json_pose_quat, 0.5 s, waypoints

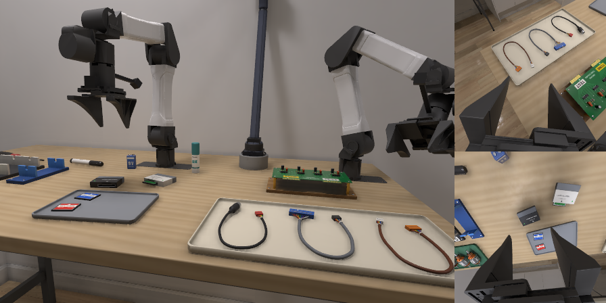R 271 -349 164, 6 -1 -100, 0 100 -1, 75. L 304 355 140, 63 -43 -65, -67 -72 -18, 75. Camera 938 99 235, -96 -20 -19, -20 98 1
{"right": {"position": [0.271, -0.349, 0.164], "rotation": [0.028, -0.002, 1.000, -0.005], "gripper": 0.075}, "left": {"position": [0.304, 0.355, 0.140], "rotation": [0.074, 0.830, -0.369, 0.412], "gripper": 0.075}}

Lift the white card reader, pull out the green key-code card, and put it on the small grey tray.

{"right": {"position": [0.250, -0.306, 0.149], "rotation": [0.038, 0.040, 0.998, -0.005]}, "left": {"position": [0.310, 0.308, 0.151], "rotation": [0.013, 0.668, -0.574, 0.474]}}
